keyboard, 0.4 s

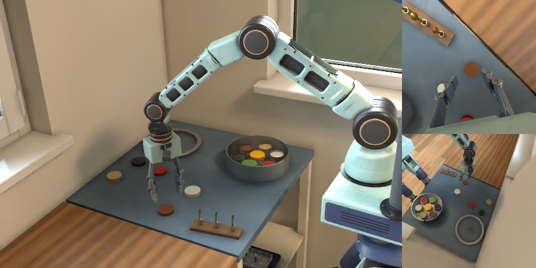R -147 918 1363, 1 100 0, -88 1 -47, 68. Base. Camera 990, -2 47 88, 100 5 0

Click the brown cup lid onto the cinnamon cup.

> a5 f9 s4 q1
